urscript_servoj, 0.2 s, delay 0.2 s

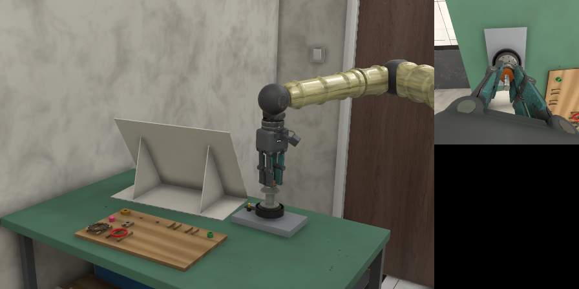R joints 135 92 39 127 -94 -87 87, 504 -493 142, 0 0 -100, 77 63 0, 22. Torso joints 693. Base. Camera 602 861 614, 4 -96 -27, -100 -4 0
servoj([2.3648, 1.6036, 0.6852, 2.2169, -1.6488, -1.5136, 1.5101])
rq_move(204)
set_torso([0.693])
set_base([0.000, 0.000, 0.0000])

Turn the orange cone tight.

servoj([2.3675, 1.6057, 0.6846, 2.2144, -1.6451, -1.5090, 2.2996])
rq_move(218)
set_base([0.000, 0.000, -0.0003])
